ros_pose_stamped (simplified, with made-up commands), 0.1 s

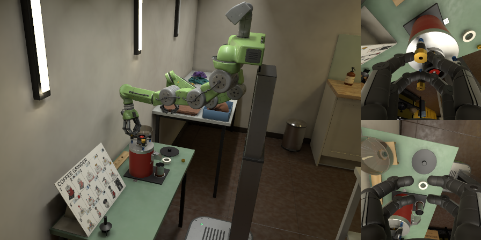R 472 -267 1020, 0 0 -100, -98 -21 0, 20, tips 19 -18 131, 18 18 130, -18 18 130, -18 -18 130. L 594 70 993, -24 14 -96, -52 -85 1, 16, tips 20 15 146, 18 -17 146, -18 -5 141, -18 4 141. Base. Camera -53 1595 1811, 21 -89 -40, -96 -26 7
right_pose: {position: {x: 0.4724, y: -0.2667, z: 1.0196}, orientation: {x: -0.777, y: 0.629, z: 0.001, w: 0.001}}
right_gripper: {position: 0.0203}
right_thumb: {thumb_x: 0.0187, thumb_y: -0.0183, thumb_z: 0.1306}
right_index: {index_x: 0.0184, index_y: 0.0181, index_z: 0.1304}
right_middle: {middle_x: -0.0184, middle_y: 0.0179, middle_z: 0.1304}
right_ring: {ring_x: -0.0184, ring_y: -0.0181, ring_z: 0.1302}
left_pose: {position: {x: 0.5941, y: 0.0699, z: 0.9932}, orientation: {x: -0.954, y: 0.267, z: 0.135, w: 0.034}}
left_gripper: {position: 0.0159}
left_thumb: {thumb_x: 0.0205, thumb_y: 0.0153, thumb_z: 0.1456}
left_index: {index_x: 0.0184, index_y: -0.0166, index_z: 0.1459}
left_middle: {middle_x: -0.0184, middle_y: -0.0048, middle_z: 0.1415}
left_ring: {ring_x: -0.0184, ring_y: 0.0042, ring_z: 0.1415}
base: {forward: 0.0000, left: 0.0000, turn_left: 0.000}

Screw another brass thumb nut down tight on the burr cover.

right_pose: {position: {x: 0.4723, y: -0.2666, z: 1.0196}, orientation: {x: -0.777, y: 0.629, z: 0.001, w: 0.001}}
right_gripper: {position: 0.0201}
right_thumb: {thumb_x: 0.0187, thumb_y: -0.0184, thumb_z: 0.1306}
right_index: {index_x: 0.0184, index_y: 0.0182, index_z: 0.1303}
right_middle: {middle_x: -0.0184, middle_y: 0.0182, middle_z: 0.1300}
right_ring: {ring_x: -0.0184, ring_y: -0.0182, ring_z: 0.1301}
left_pose: {position: {x: 0.5949, y: 0.0707, z: 0.9932}, orientation: {x: -0.953, y: 0.269, z: 0.134, w: 0.035}}
left_gripper: {position: 0.0000}
left_thumb: {thumb_x: 0.0204, thumb_y: 0.0143, thumb_z: 0.1456}
left_index: {index_x: 0.0184, index_y: -0.0156, index_z: 0.1459}
left_middle: {middle_x: -0.0184, middle_y: -0.0038, middle_z: 0.1415}
left_ring: {ring_x: -0.0184, ring_y: 0.0032, ring_z: 0.1415}
